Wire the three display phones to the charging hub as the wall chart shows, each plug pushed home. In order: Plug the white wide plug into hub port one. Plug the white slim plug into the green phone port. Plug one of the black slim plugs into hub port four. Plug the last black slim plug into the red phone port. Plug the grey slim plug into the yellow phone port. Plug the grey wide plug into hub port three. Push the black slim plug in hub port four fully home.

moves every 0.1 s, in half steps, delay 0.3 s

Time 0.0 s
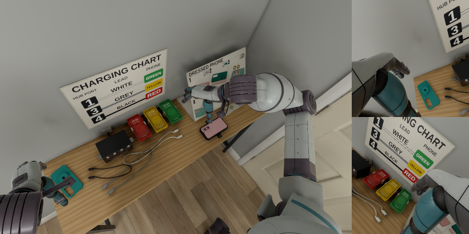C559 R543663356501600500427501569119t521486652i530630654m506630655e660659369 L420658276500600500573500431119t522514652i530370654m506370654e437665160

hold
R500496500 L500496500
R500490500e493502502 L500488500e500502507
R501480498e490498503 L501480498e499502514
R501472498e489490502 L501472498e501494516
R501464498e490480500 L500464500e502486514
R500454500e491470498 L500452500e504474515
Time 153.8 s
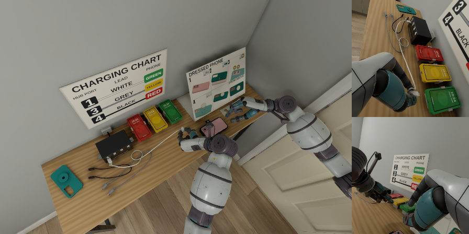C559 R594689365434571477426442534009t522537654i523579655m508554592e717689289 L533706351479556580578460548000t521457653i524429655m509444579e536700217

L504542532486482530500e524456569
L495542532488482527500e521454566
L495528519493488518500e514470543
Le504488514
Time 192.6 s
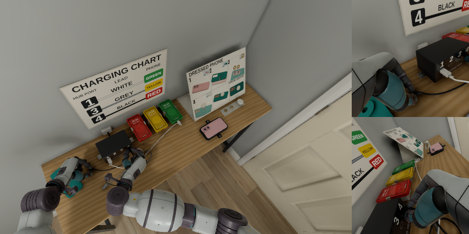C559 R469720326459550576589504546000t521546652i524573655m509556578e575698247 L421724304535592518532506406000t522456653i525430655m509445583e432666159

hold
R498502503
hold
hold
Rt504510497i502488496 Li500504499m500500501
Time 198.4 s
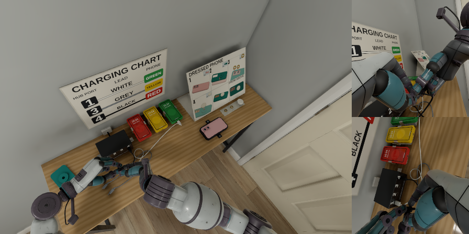C559 R467698298411544510541571557009t521537654i523579655m509555592e601706246 L460695300562571533475558422000t522456653i524431655m509445583e441681154

Rt500507499i500500499
Rt500507499i500501499
Rt500502499i500498499
Rt501505498i501492499m500500499 Lt502495499m500500501
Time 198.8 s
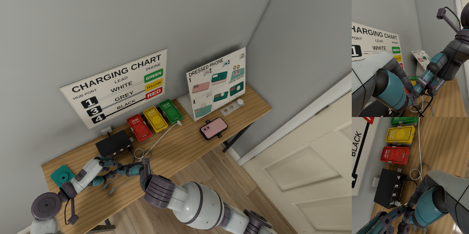C559 R468698298410544510541571557002t521542654i524574655m509555592e601706246 L460695300562571533475558422000t521456653i524431655m509445583e441681154

Rt501509497i502487497m500499496 Lt503494499i501505499
Rt501512496i502486496 Lt502496499i500504499
Rt501513496i502488496m500500496
Rm500500496
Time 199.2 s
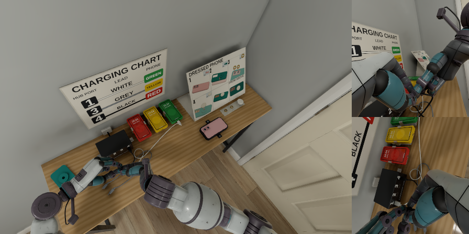C559 R468698298410543510541571557000t521544653i524574655m509555592e601706246 L460695300562571533475558422000t521456653i524431655m509445583e441681154

Rm500500496 Lt502495499
Rm500500496
hold
Rm500500496 Lt501496499i500502499
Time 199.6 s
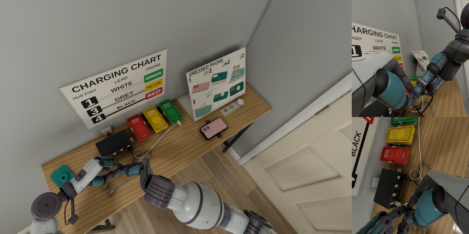C559 R468698298410544510541571557000t521544653i524572655m509554586e601706246 L460695300562571533475558422000t521457653i524431655m509445584e441681154

Lt500499500i500501500
Lt500501500i500499500
Rm500501498
Lt501501500i500499500
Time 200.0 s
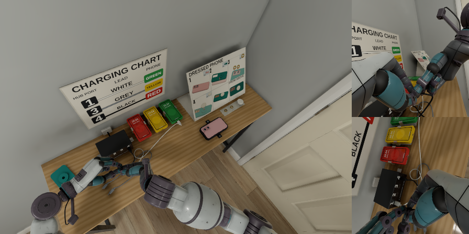C559 R468698298411544510541571557000t521544653i524572655m509554582e601706246 L460695300562571533475558422000t521457653i524431655m509445584e441681154

Lt501501500i500499500
Lt501503500i500496500
Lt501507500i499492500m500500503
hold
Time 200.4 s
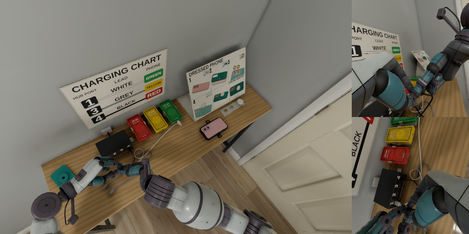C559 R468698298411544510541571557000t521544653i524572655m509555579e601706246 L460695300562571533475558422000t521458653i524430655m509445584e441681154

Lt500504500
L498498499t500499500m500500503
L483482492
R503496500501500498500 L469466484t500498500m500500503
